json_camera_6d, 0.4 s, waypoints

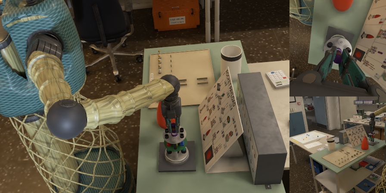R 124 127 1531, 13 74 66, 99 -6 -13, 18. Base. Camera 1349, -13 -73 -67
{"arm": {"position": [0.124, 0.127, 1.531], "rotation": [0.056, -0.675, 0.736, 0.990, -0.059, -0.129], "gripper": 0.018}, "base": [0.000, 0.000, 0.000]}

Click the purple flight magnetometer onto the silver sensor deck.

{"arm": {"position": [0.125, 0.128, 1.532], "rotation": [0.070, -0.677, 0.732, 0.990, -0.046, -0.137], "gripper": 0.000}, "base": [0.000, 0.000, -0.001]}
